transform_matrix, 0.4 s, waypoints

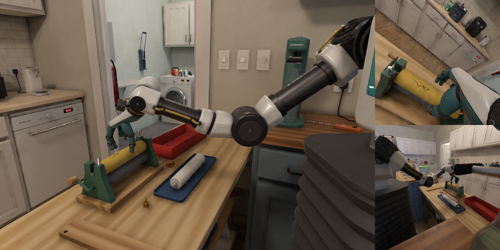R 661 -301 940, 0 0 -100, 92 -40 0, 60, tips 15 9 125, 24 84 126, 6 84 125, -10 41 66, -22 39 60. Base. Camera 425 432 1243, 2 -96 -29, -100 -2 0
matrix: 0.398 0.917 -0.002 0.661 0.917 -0.398 0.001 -0.301 0.001 -0.002 -1.000 0.940; gripper: 0.060; thumb: 0.015 0.009 0.125; index: 0.024 0.084 0.126; middle: 0.006 0.084 0.125; ring: -0.010 0.041 0.066; little: -0.022 0.039 0.060
base: 0.000 0.000 0.000

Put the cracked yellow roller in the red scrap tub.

matrix: 0.398 0.917 -0.001 0.662 0.917 -0.398 -0.001 -0.302 -0.001 0.000 -1.000 0.910; middle: 0.006 0.083 0.125; little: -0.021 0.039 0.060
